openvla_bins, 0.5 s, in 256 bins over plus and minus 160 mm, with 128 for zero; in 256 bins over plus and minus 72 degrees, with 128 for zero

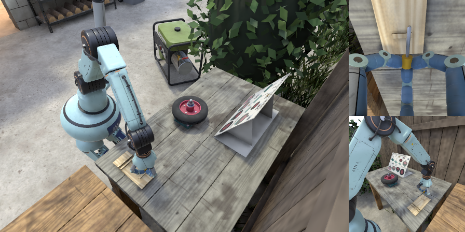R -121 242 933, -2 68 73, 96 -20 21, 8, tips 0 -15 132, 11 8 131, -6 4 130. Base. Camera 1769, 2 -67 -74

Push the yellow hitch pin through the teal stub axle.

152 38 125 127 169 171 0 128 128 128 128 128 128 131 126 126 128 128 128
